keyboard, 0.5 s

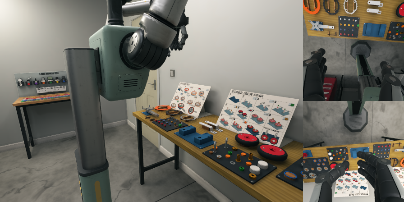R 129 -61 822, 0 100 0, -49 0 87, 18, tips 0 -19 145, 23 17 147, 0 17 147, -23 17 147. L 72 -34 1128, 0 100 0, 49 0 -87, 126, tips 0 76 145, 23 -74 147, 0 -74 147, -23 -74 147. Base. Camera 495, -1 24 97, 100 3 0

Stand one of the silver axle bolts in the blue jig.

R> w1 L> w1 B 77 111 -4.2
